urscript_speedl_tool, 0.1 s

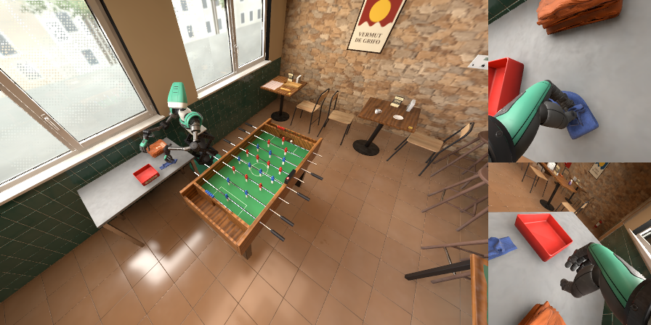R -1217 1272 1384, -5 99 -16, -30 -17 -94, 26, tips 15 26 124, 21 67 125, 4 68 125, -12 68 121, -28 70 109. L -966 1414 1351, 35 94 -2, 93 -35 -9, 0, tips 16 -39 124, 22 -53 126, 5 -50 125, -13 -47 121, -27 -49 109. Base. Camera 1436, -4 74 67, 100 6 0

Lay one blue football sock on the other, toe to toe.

speedl(in_tool([0.000, 0.000, 0.000, 0.00, 0.00, 0.00]), a=5) # right
rq_move(185) # right
set_thumb([0.000, 0.000, 0.000]) # right
set_index([0.000, 0.000, 0.000]) # right
set_middle([0.000, 0.000, 0.000]) # right
set_ring([0.000, 0.000, 0.000]) # right
set_little([0.000, 0.000, 0.000]) # right
speedl(in_tool([0.004, 0.003, 0.001, 0.00, 0.00, 0.00]), a=5) # left
rq_move(255) # left
set_thumb([0.000, 0.000, 0.000]) # left
set_index([0.000, 0.000, 0.000]) # left
set_middle([0.000, 0.000, 0.000]) # left
set_ring([0.000, 0.000, 0.000]) # left
set_little([0.000, 0.000, 0.000]) # left
set_base([0.000, 0.000, 0.00])
